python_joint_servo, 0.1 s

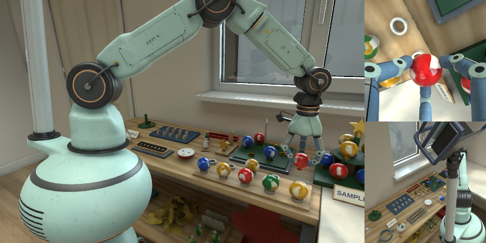R joints 54 49 79 9 47 -3, 324 -491 101, 0 -1 -100, 54 -84 1, 44, tips 0 -29 146, 25 15 146, -27 16 146. Torso joints 267. Base. Camera -394 -516 450, 79 52 -32, 54 -84 -4
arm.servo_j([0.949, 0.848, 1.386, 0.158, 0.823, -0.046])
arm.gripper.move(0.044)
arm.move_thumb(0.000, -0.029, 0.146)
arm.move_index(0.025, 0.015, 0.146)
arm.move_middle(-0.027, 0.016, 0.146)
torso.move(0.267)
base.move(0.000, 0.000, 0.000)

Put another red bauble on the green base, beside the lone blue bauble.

arm.servo_j([0.875, 0.846, 1.328, 0.143, 0.877, 0.044])
arm.gripper.move(0.029)
arm.move_thumb(0.000, -0.016, 0.142)
arm.move_index(0.010, 0.006, 0.140)
arm.move_middle(-0.010, 0.006, 0.139)
